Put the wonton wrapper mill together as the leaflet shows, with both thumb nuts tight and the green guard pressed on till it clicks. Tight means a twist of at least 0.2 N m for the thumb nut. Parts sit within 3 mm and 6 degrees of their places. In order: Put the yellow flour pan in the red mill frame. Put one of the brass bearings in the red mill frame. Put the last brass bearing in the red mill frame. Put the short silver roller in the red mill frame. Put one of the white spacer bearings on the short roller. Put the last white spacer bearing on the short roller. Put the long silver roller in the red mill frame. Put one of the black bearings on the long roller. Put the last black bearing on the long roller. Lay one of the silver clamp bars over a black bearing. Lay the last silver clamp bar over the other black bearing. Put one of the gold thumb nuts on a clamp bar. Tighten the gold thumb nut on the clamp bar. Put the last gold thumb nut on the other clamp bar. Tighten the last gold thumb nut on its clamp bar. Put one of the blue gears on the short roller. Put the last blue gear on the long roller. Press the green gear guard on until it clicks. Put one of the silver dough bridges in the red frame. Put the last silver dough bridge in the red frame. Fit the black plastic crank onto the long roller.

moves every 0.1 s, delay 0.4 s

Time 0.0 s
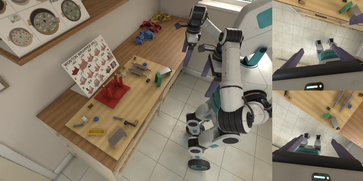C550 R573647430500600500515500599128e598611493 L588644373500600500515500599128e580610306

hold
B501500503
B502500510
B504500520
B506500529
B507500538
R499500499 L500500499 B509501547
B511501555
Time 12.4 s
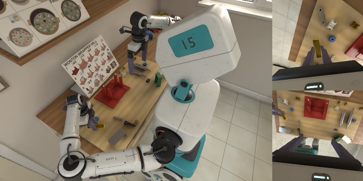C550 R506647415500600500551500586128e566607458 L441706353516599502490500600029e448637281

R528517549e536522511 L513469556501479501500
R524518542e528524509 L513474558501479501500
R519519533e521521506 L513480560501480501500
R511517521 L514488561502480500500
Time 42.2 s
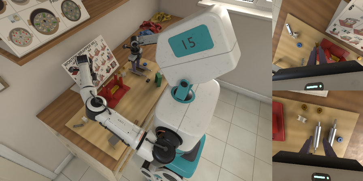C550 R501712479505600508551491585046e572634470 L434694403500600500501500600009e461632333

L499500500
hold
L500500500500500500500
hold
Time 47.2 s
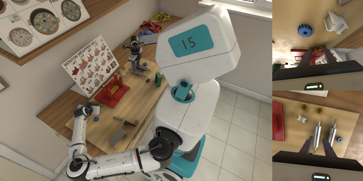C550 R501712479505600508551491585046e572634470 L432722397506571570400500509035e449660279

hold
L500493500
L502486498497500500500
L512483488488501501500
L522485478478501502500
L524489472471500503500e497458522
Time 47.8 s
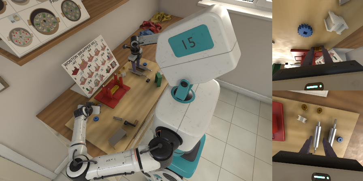C550 R501712479505600508551491585046e572634470 L432722397506571570400500509034e449660279

L523493470467500503500
L522495470466500503500
L522496471466500503500
L522497471466500503500
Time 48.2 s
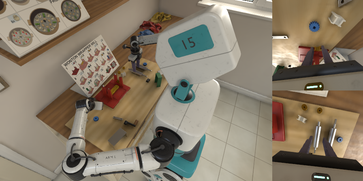C550 R501712479505600508551491585046e572634470 L440715388504588547400500509034e447645283

L521497471466500503500
L522498471467500503500
L523500472467500503500
L523504473469500503500
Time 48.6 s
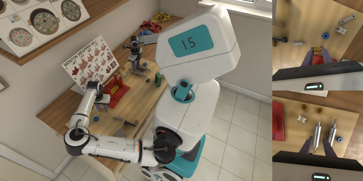C550 R501712479505600508551491585046e572634470 L449714377501600504400500509034e448636297

L521509476472501503500e520508544
L514514482478501502500e520508538
L508515490485500501500e515514528
L504513495492500501500e508513515
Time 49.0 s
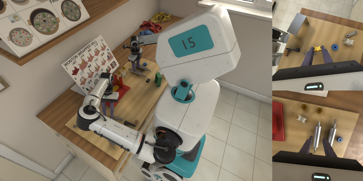C550 R501712479505600508551491585046e572634470 L460714363496587451400500509034e456634325

L501510498497500501500
L500507500499500500500
L500505500
hold
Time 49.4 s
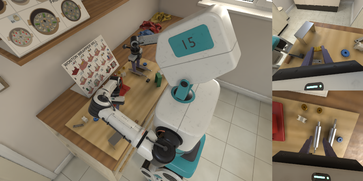C550 R501712479505600508551491585046e572634470 L464719358494572431400501510034e462637336

L500501500
hold
hold
L500500500500500500514
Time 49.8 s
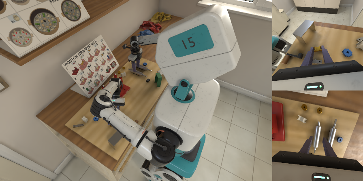C550 R501712479505600508551491585046e572634470 L464722357493571430400500510034e463640338

L500500500500500500511
hold
hold
hold
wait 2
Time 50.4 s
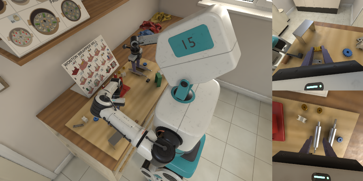C550 R501712479505600508551491585046e572634470 L464722357493571430400500510048e463641338

hold
L500492500
L500485501501501499500
L500484501504507493500
L500485501508514487500
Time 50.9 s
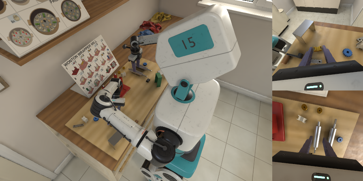C550 R501712479505600508551491585046e572634470 L464722357493571430400500510045e463641338

L500488502511519483500
L500491502512522481489
L500493501513524482500
L500493500513526483500
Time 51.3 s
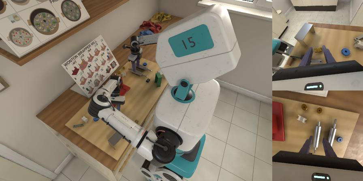C550 R501712479505600508551491585046e572634470 L464716358493576435403509521045e460635333

L500494500513527485500
L500495499513527486500
L500498497513527488500
L500501496513528489500
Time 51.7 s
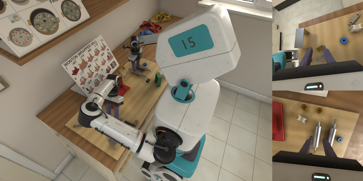C550 R501712479505600508551491585046e572634470 L464712358495589454423526559035e454631318

L500504497513529491500e494505463
L500507499514528493500e496507465
L500509500512524495500
L500509500509520497500
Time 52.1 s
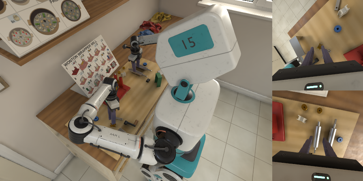C550 R501712479505600508551491585046e572634470 L464711357497597476461521589034e449632302

L501507501507515498500
L501505501505509499500
L500503500502505500500
L500502500501503500500
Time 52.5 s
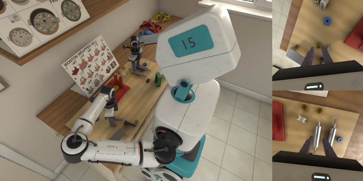C550 R501712479505600508551491585046e572634470 L464714357499600493495507600034e448634291

hold
hold
hold
hold
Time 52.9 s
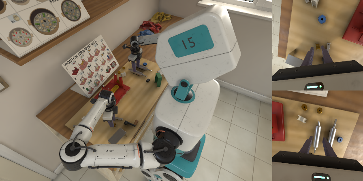C550 R501712479505600508551491585046e572634470 L464716357500600500509500600034e448637285

hold
L499504501
L499509501
L499513500500501499500
L500515500
L500513500
L500509500
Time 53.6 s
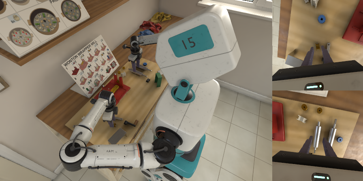C550 R501712479505600508551491585046e572634470 L464717358500600500509500600034e448638285

L500505500
L500503500
hold
hold
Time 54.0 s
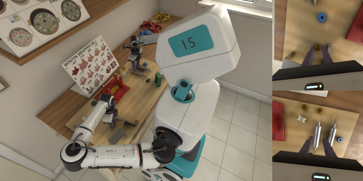C550 R501712479505600508551491585046e572634470 L464723358501600500510500600034e447641286

L500500501500500500476
hold
hold
hold
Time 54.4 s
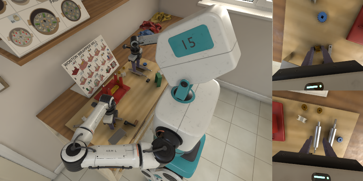C550 R501712479505600508551491585046e572634470 L464724358501600500510500600034e447641286

hold
hold
hold
hold
L500491500
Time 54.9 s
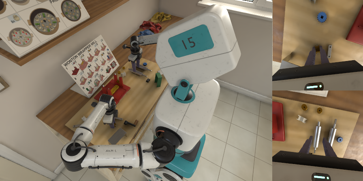C550 R501712479505600508551491585046e572634470 L464724358501600500510500600018e447641286

L500480501500501500500
L498465508500504500500e502482504
L495454518500507500500e503476514
L491452532500510500500
L489457543500512501500
L487465551500513501500
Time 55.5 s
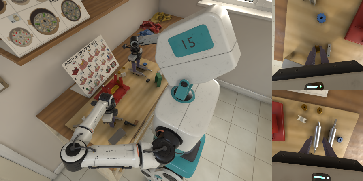C550 R501712479505600508551491585046e572634470 L464718358501600500511500599018e448637286

L486472556500513501500
L485478559501513501500
L484484560501513501500
L484491556501510501500
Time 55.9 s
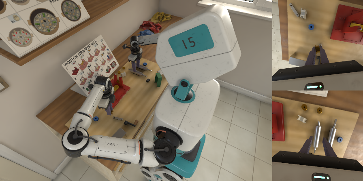C550 R501712479505600508551491585046e572634470 L460698374500600500527500596018e450629303

L486498549501507502500
L490506534501505502500
L494511519501503501500
L496510507
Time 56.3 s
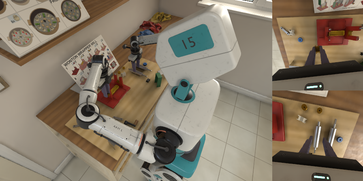C550 R501712479505600508551490585046e572634470 L453689400501600499546500589018e459629329

L498508501501500501500
L499506500
L499504500
L499502500
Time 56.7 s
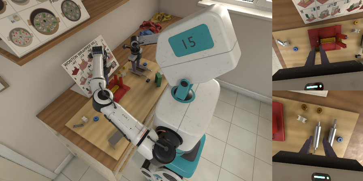C550 R501712479505600508551491585046e572634470 L450691413501600500551500586018e466632340

L500501500
hold
hold
hold
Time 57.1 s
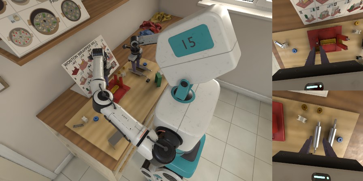C550 R501712479505600508551491585046e572634470 L450694413500600500551500586018e465633339

L500503500
L500505501
L500507501
L500509500
L500513500
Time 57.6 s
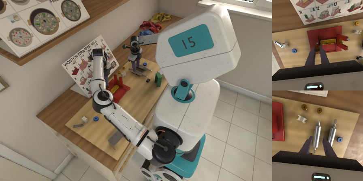C550 R501712479505600508551491585046e572634470 L450694413500600500551500586018e465633339

L500518500
L500521500
L500522500
L500520500
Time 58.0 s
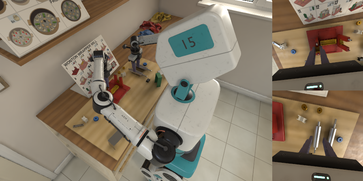C550 R501712479505600508551491585046e572634470 L450699413500600500551500586018e465635339

L500517500
L500513500
L500509500
L500506500
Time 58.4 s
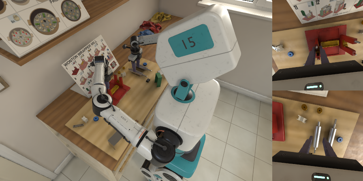C550 R501712479505600508551491585046e572634470 L450708413500600500551500586018e464640339

L500503500
hold
hold
L500501500499500500515
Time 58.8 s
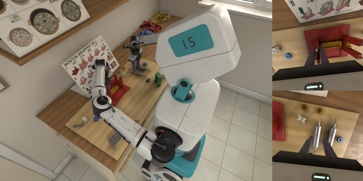C550 R501712479505600508551491585046e572634470 L449713413500600500551500586018e463642339

L500501500499500500508
L500500500500500500500
hold
hold
hold
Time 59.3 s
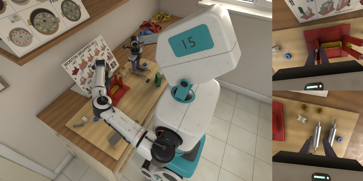C550 R501712479505600508551491585046e572634470 L449713413500600500551501586018e464642340

hold
hold
R500505500497500501500 L500494500
R501512500495500502500 L500486500
R501518500 L500480501
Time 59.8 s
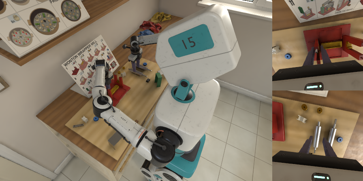C550 R501712479505600508551491585046e572634470 L449713413500600500551500586026e463642339

R500520499499500501500 L501477500
R500517499 L500472500
R500512500 L499467499
R500508500 L498466496
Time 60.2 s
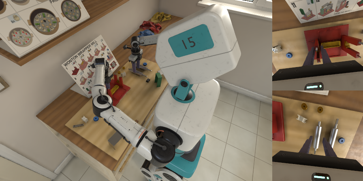C550 R501717479503600504551495586046e573636471 L449708413500600500551500586026e464640339

R500504500500500500476 L495469492
R500502500 L488477483500501500500
L483487475500501500508
L476498465500502499500e480495466
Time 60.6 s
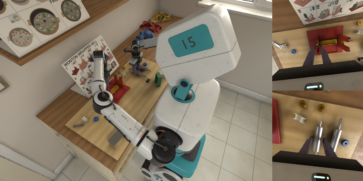C550 R501723479503600503551496586046e572639471 L449694412500600500551500586026e465633339

L470507456
L468515452500502500500
L468522452499503500500
L468527453
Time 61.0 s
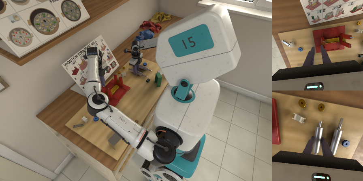C550 R501724479502600503551496586031e572639471 L442687402500600500553500585034e459629329

L470530456500502500500
L475530463500502500500
L481529471
L489523482499501500500
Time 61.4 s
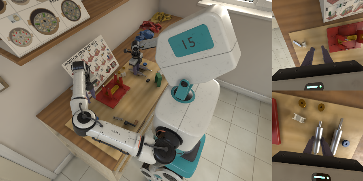C550 R501724479503600503551496586031e572639471 L429695383500600500556500583034e452632313

L494517491
L497510497
L499506498500500500500
hold
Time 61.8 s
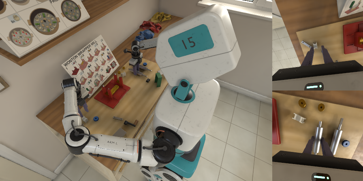C550 R501724479503600503551496586031e572639471 L419709367500600500558500582034e447640298

L500501500
hold
hold
hold
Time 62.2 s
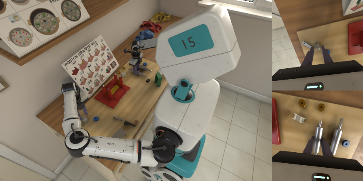C550 R501724479503600503551496586031e572639471 L418712366500600500558500581034e447641297

R500491500
R499480499500503501500
R493463493500510502500
R488450486501517502500
R480446477501524502500e486475492
R474449470500529503500e480473489
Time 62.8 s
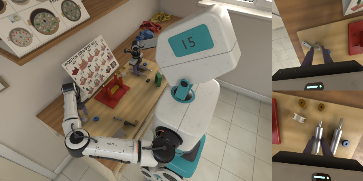C550 R501723479503600503551496586031e572639471 L418712366500600500558500581034e447641297

R470455465500532503500e476476487
R469460463500535504500e473478485
R467465460499535504500e472479482
R466470459499535505500e470480479
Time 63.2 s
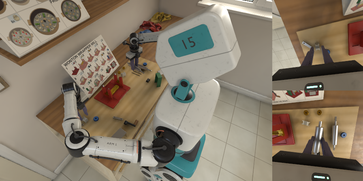C550 R494701471500600504575498566031e568628468 L418712366500600500558500581034e447641297

R463477456499535505500e467482475
R462485454498535505500e464485472
R462500454498533504500
R465516458498529504500
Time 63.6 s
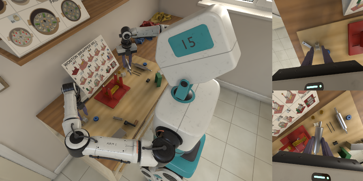C550 R480684454497600504598503519031e555619460 L418712366500600500558500581034e447641297

R476532472499522504500
R488540487499516503500
R496539496499509502500
R500533500
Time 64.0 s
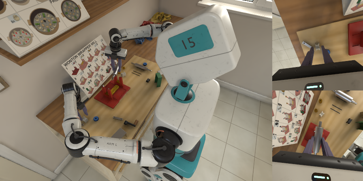C550 R463681433493600505594508467031e539616447 L418712366500600500558500581034e447641297

R501527500
R501523500
R500516501
R500509500
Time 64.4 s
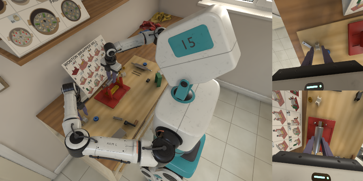C550 R458696428491599506585511449031e535620447 L418712366500600500558500581034e447641297

R500505500
R501503500
R500501500
hold
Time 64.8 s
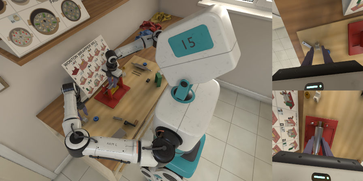C550 R458707428491599505585511449031e534626448 L418712366500600500558500581034e447641297

hold
hold
hold
R501501499499500499500
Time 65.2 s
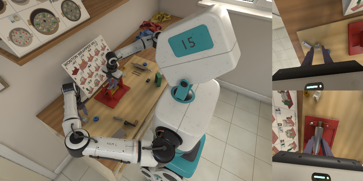C550 R458709428491599506585511449031e534626448 L418712366500600500558500581034e447641297

R501504499
R501506499499500499500
R501505500
R500503500
R500501500e498498498
R500500500e499497498
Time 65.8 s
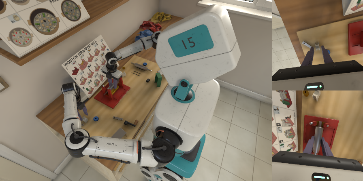C550 R458710427492600504585509449031e533628448 L418712366500600500558500581034e447641297

hold
hold
hold
R500500500500500500514
